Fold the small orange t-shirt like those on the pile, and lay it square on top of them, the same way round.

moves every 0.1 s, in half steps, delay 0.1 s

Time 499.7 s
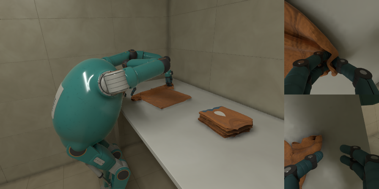C520 R471608549495599511400496495032t500475645i512524647m488524646e531545495 L562613614517598508551484585000t500507646i512494647m488495647e479541607

R491516514504504500500
R489514515503504503500
R489512515503502503500
R489508517
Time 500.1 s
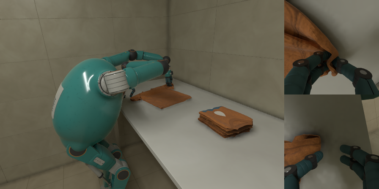C520 R468612553494599514400494497032t500475645i512524647m488524646e529548497 L563613614517598508551484585000t500507646i512494647m488495647e479541607

R489506517503502501500
R489506517503502501500
R489506517503502501500
R489504517503502503500
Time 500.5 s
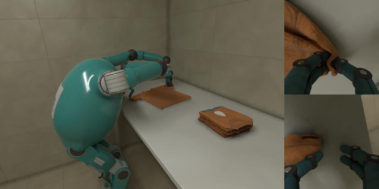C520 R466613556494599516400494498032t500475645i512524647m488524646e527550499 L563613614517598508551484585000t500507646i512494647m488495647e479541607

R489502517
R491502516503502501500t500501500
R491502516
R491502514503502501500
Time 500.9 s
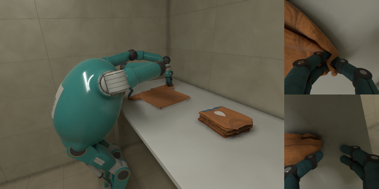C520 R464614560493598518400493499032t500475645i512524647m488524646e525551501 L563613614517598508551484585000t500507646i512494647m488495647e479541607

R492500514
R495500510
R496500506
hold
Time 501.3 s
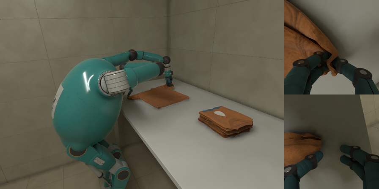C520 R462614563492598519400492500032t500475646i512524647m488524646e523551503 L563613614517598508551484585000t500507646i512494647m488495647e479541607

hold
hold
R500502504t500492500i500508500m500509500
R499502509t500481500i500517500m500517500
R500502511501500502500t500471499i500523500m500522500
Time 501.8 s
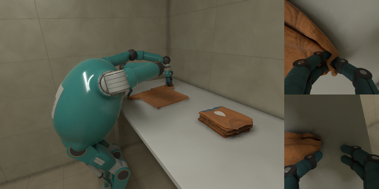C520 R462614564492598519400492500039t500471646i512527647m488528646e523551503 L563613614517598508551484585000t500507646i512494647m488495647e479541607

R501502513t500480499m500517500
Rt500492500
R499500503t500501500
hold
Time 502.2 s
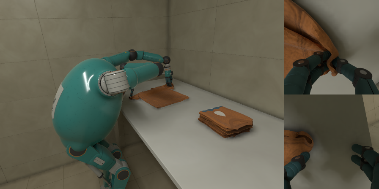C520 R462615566491598519400491500080t500449645i512547647m488547647e522552504 L563613615517598508551484585000t500507646i512494647m488495647e479541607

hold
R500498504
R501498508
R500494511501502497500
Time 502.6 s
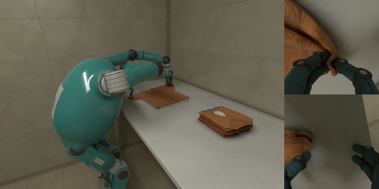C520 R462614566492598519400491500079t500451645i512548647m488547646e522552504 L563613614517598508551484585000t500507646i512494647m488495647e479541607

R499488509
R499482509501500497500
R501480508
R502478506501500497500e496478501
